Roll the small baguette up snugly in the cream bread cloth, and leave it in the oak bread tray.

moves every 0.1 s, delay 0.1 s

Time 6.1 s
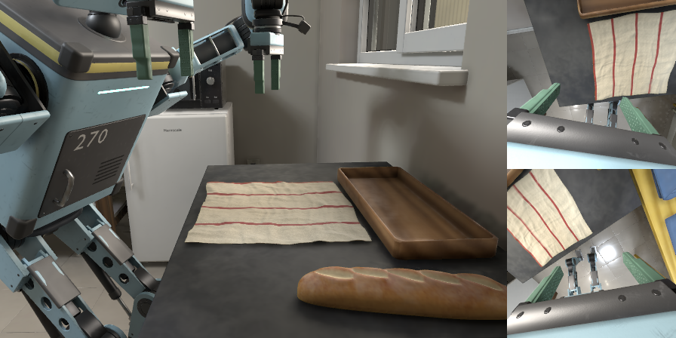C516 R466507406500600500466500406110e419472349 L507518489500600500466500406110e498479564

hold
B501498503
B503493510
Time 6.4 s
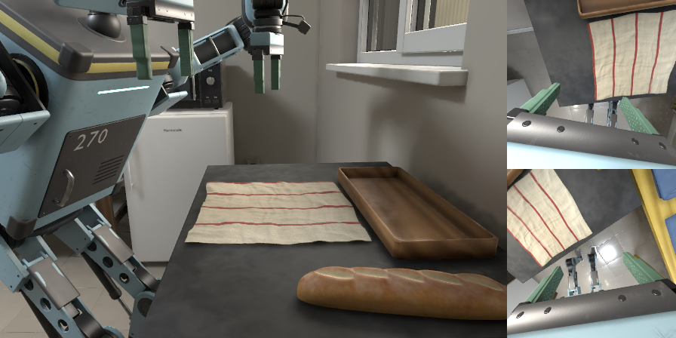C516 R466506406500600500466500406110e419472349 L507518489500600500466500406110e498479564

B506487519
B509480528
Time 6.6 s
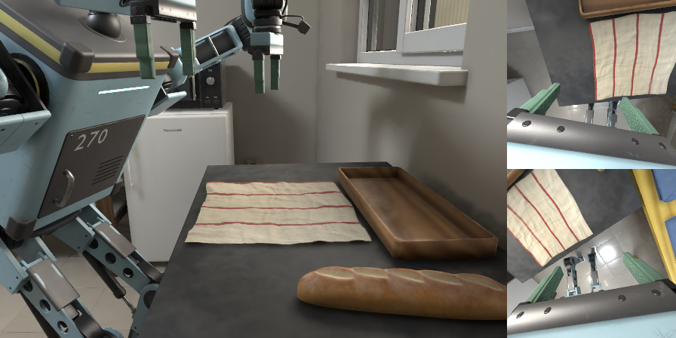C516 R468506406500600500468500405110e420472348 L507518490500600499468499405110e497479564

B511474535
B513471541
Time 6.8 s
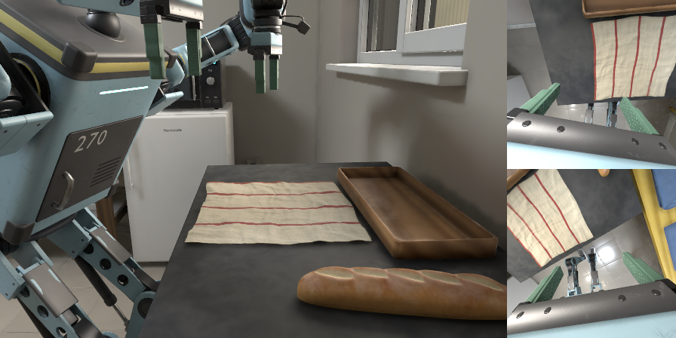C516 R472506404500600500473500404110e426472345 L507518490500600499472500404110e493479564

B514469545
B515467547
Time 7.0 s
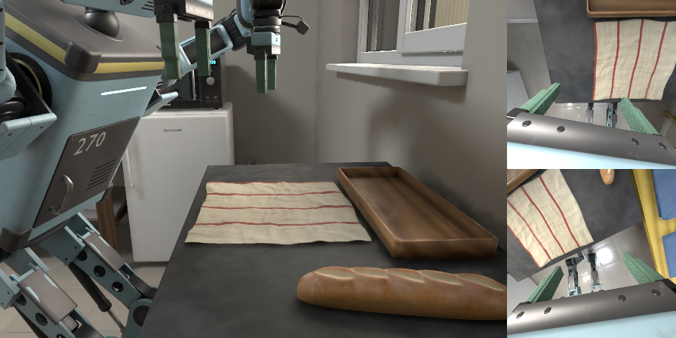C516 R477506402500600500479500402110e435472341 L506518490500600500478500402110e488479563

B515467547
B514469544
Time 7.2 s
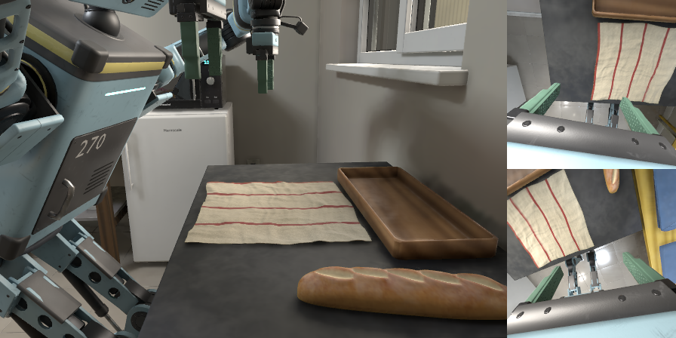C516 R483506401500600500486500401110e445472337 L506518491500600500486500401110e483479562

B513473539
B511477533
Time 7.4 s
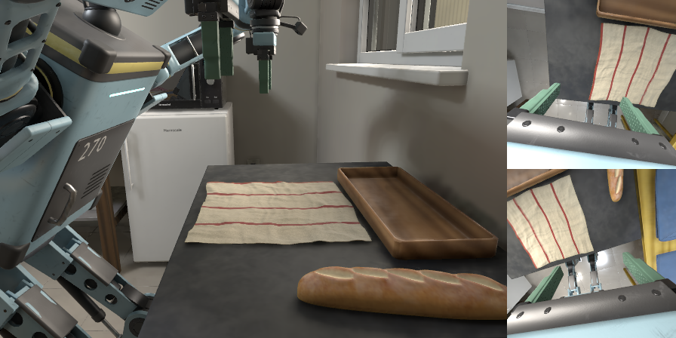C516 R489507400500600500493500400110e456472333 L505518491500600500492500400110e477479561

B508482526
B505488518
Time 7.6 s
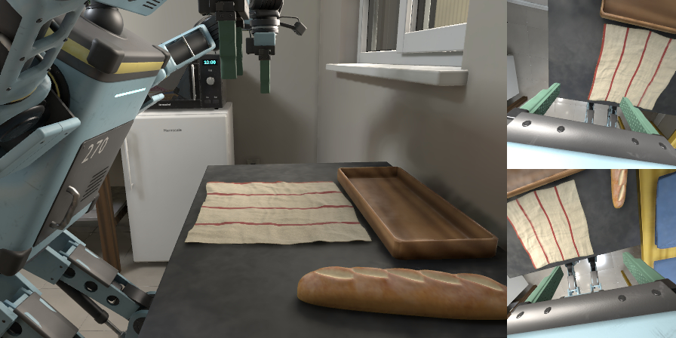C516 R493507400500600500498500400110e464472331 L505518491500600500497500400110e474479560

B502495508
hold
